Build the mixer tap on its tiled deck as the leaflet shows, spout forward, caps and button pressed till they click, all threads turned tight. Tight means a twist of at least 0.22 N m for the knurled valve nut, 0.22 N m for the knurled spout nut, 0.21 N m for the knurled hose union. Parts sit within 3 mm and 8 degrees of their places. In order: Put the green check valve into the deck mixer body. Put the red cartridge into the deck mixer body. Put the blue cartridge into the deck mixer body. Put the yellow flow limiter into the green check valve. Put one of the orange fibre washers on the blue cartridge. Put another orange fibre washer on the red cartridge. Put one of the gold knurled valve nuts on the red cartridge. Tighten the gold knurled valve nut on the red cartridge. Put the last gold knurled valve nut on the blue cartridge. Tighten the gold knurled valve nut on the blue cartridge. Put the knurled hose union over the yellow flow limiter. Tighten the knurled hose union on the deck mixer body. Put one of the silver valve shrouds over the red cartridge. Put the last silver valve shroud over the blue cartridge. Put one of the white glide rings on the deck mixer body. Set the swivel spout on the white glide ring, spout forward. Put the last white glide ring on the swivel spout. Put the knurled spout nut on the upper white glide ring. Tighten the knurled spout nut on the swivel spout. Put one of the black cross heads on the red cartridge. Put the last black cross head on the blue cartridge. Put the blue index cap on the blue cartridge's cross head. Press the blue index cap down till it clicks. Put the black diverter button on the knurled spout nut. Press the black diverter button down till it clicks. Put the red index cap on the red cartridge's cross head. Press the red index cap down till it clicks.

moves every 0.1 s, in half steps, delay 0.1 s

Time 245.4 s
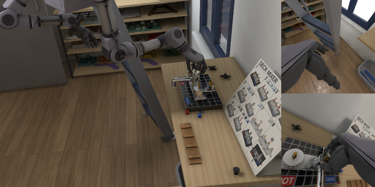C535 R558688557500600499595500468040t515519625i523574625m505574625r489540565l473538560e463635525 L417669625539584463481467407096t515512623i526395624m505394625r484394622l460398603e336599565

R500500500501466502500t500502500i500499500m500499500
R501500502501436502500t500505500i500496500m500495500
R499502498500450500500t500505500i499492500m500492500
R500500500502488499500t500505500i499494500m500496500
R499500503502512499500t500500499i500496500m500495500
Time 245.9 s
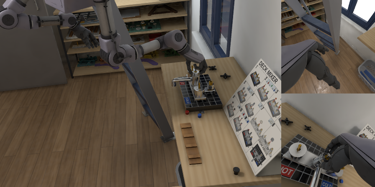C535 R557688557500600499600500497033t515523625i523571625m505570625r489540566l473538560e461636520 L417669625539584463481467407096t515512623i526395624m505394625r484394622l460398603e336599565

R500500500500524500500t501508498m500497499
R500502500500544500500t503524493i499490497m500489496r500500497l500500498
R500500500500560500500t504536487i499483495m500483493
R501500502500570500500t504531489i499485495m500487494r500500497l500500497
R503500501500572500500t505533488i499483495m500485494r500500497
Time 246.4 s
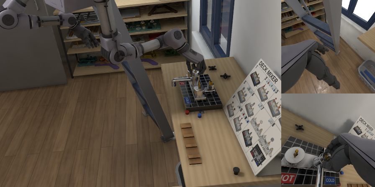C535 R557688557500600500595500468026t514526624i522568625m505567625r489540564l473538558e463635525 L416669625539584463481468407096t515512623i526395624m505394625r484394622l460398603e336599565

R504498498500572500500t507536485i499481494m500483493r500500497l500500498
R504498498498572501500t508538483i498481493m500482492l500500498
R504500498498574501500t508537484i499482494m500483493r500500497l500500498
R504500498500574500500t508535486i499483495m500485494l500500498
R503498497500574500500t508532487i499484495m500486494r500501497l500501498
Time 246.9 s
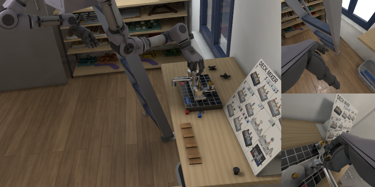C535 R557688558500600500550500414025t512527624i522567625m505567625r489540560l473538555e476631538 L416669625539584463481468407096t515512623i526395624m505394625r484394622l460398603e336598565

R503498497500574500500t508530489i499486496m500487495l500501498
R503500497498572501500t508527490i499487496m500488495r500501498l500501498
R502500495498572501500t508525492i499488497m500489496r500501498l500501498
R502500495500574500500t509524492i499489497m500490496r500501499
R502498495500570500500t511523493i499490497r500502499l500501499
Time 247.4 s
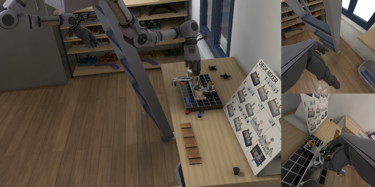C535 R557688557500600500488500401025t510526624i522567625m505566625r488542556l472539552e492625545 L416669625539584463481468407096t515512623i526395624m505394625r484394622l460398603e336598565

R502498495501546502500m500491496
Rt513523493m500491497
hold
Rt514526492i499489497m500491497
Rt511520494i499491497m500493497
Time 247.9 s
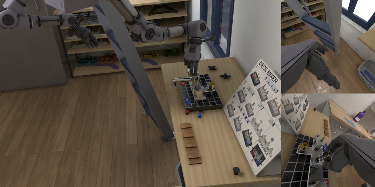C535 R557688557500600501463500407025t510526624i522567625m505566624r488543556l472540551e496622546 L416669625539584463481468407096t515512623i526395624m505394625r484394622l460398603e336599565

R508500493498508501500t504507499i500497499m500498499
R510500492500512500500t500499500i500501500m500501500
R510498492499506498500
R507498495499490498500t502500500i500502500m500501500
R504500498500460500500t502501500m500501500
R504500498500434500500t503500500i500503500m500503500
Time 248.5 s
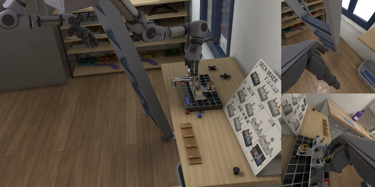C535 R558688557500600500462500407031t507522624i522568625m505567625r488543556l472540551e497622545 L417669625539584463481468407096t515512623i526395624m505394625r484394622l460398603e336599565

R501500497500422500500t504496500i501506501m500507500r500499503l500499502
R498500501500426500500t506496500r500497506l501498505
R498500501500452500500t506497500i500503500m500504500r500497506l501498506
R500500500499480498500t504500500r500498506l500499505
R503500501t501501501r500500505l500500504
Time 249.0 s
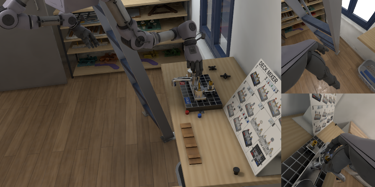C535 R558688557499600500518500402042t514518624i523574625m505575625r489541561l473538555e484628542 L416669625539584463481467407096t515512623i526395624m505394625r484394622l460398603e336599565

Rt500502500r500500504
R500500500500496500500i500499500
R500500500500476500500t500505500i500496501m500496501
R500502500500456500500t500508500i499492500m500492500
Rt500509500i500496500m500490500
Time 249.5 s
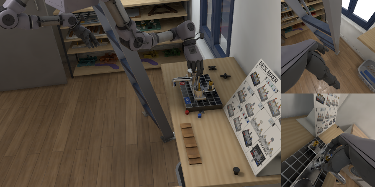C535 R559688557500600500531500405037t516521624i523572626m505573625r489540566l473538559e479630540 L417669625539584463481468407096t515512623i526395624m505394625r484394622l460398603e336599565

R499500498500494500500t499498500i499495500m500495500l500499500
R501500497500512500500t499502499i500499500m500501500
R498502496500524500500t500517495i499492498m500495497r500500499l500500499
R499502498500544500500t502534489i499486495m500487494r500500497l500500497
R501500497500562500500t504542482i498481493m500482492
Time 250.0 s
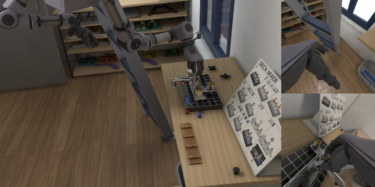C535 R558688557500600500532500405029t516522624i522566625m505567625r489540566l473537559e480630540 L417669625539584463481468407096t515512623i526395624m505394625r484394622l460398603e336599565

R500498496500570500500t506540483r500500497
R498498496498572501500t509541483m500481492r500500497l500500498
R496500495499574503500t513541483l500500498
R495500498501572502500t515538485i499487495m500483493r500500497l500500498
R493498499501548502500t517533488i499491497m500485494r500501497l500501498
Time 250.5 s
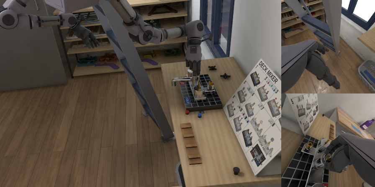C535 R559688556501600500467500405025t505525623i522561624m505567625r489540561l473538555e498622545 L417669625539584463481468407096t515512623i526395624m505394625r484394622l460398603e336598565

R494498500t519529491i499494498m500487495l500501498
Rt520526493i499495499m500488496r500501497l500501498
Rt520524494i499496499m500489497r500501498l500501498
Rt509517496i500497499m500491497
R493500503501500502500t494500500i500500499m500497499r500500501l500500501
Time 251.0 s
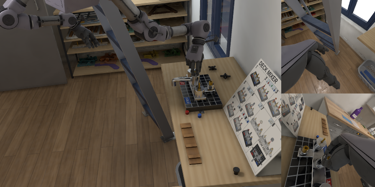C535 R559688556501600500455500411016t525533623i522561624m505568625r488542557l473539552e499621545 L417669625539584463481468407096t515512623i526395624m505394625r484394622l460398603e336599565

R492500507501496502500t483487502i500502500m500502500
R492500507501494502500t483487502i500503501
R491500510501492502500t485488501i500503501m500503500
R490502513503490501500t486489501m500503500
R489502515503488501500t485486500i500504500m500504500
